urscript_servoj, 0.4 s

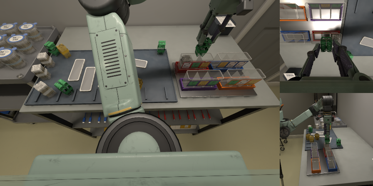R joints -19 119 72 93 60 104 98, 608 -266 179, 0 1 -100, 0 100 1, 38. Torso joints 570. Base. Head -1 60. Camera 223 -1 433, 50 -1 -87, -2 -100 0
servoj([-0.3352, 2.0712, 1.2632, 1.6250, 1.0400, 1.8172, 1.7048])
rq_move(175)
set_torso([0.570])
set_base([0.000, 0.000, 0.0000])
set_head([-0.0190, 1.0456])

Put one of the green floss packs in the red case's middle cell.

servoj([-0.3430, 2.0549, 1.2716, 1.6534, 1.0532, 1.7980, 1.6951])
rq_move(178)
